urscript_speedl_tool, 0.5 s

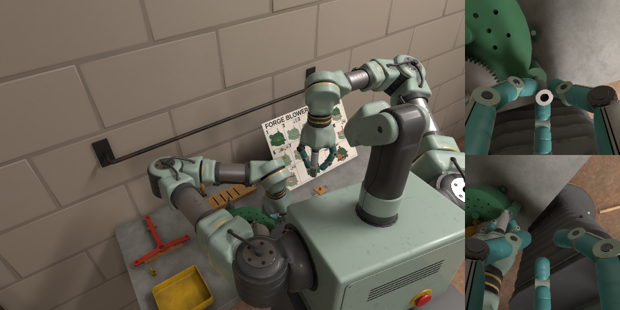R 182 558 669, 0 100 0, 65 0 -76, 29, tips 0 -23 146, 20 11 146, -20 11 146. L 82 745 661, 11 97 22, 63 -24 74, 14, tips 0 15 146, 13 -8 146, -13 -7 146. Base. Camera 876, -6 59 81, 100 10 0

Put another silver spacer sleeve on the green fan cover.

speedl(in_tool([0.000, 0.000, 0.000, 0.00, 0.00, 0.00]), a=5) # right
rq_move(203) # right
set_thumb([0.000, 0.000, 0.000]) # right
set_index([0.000, 0.000, 0.000]) # right
set_middle([0.000, 0.000, 0.000]) # right
speedl(in_tool([-0.002, -0.012, 0.042, -0.02, 0.00, 0.00]), a=5) # left
rq_move(255) # left
set_thumb([0.000, 0.000, 0.000]) # left
set_index([0.000, 0.000, 0.000]) # left
set_middle([0.000, 0.000, 0.000]) # left
set_base([0.000, 0.000, 0.000])
